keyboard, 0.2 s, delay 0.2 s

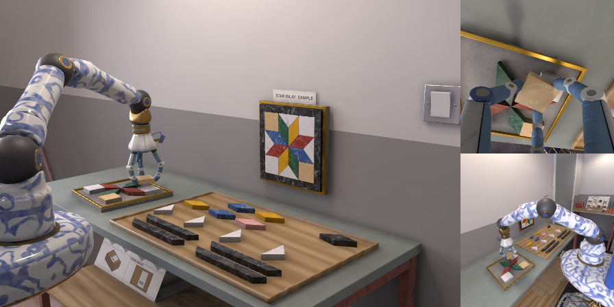R -296 431 1605, 0 100 -1, 40 -1 -92, 57, tips 0 -33 146, 33 18 147, -33 19 146. Base. Camera 491, -1 22 98, 100 2 0

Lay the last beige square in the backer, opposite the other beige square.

> a22 f4 w31 q5 x15
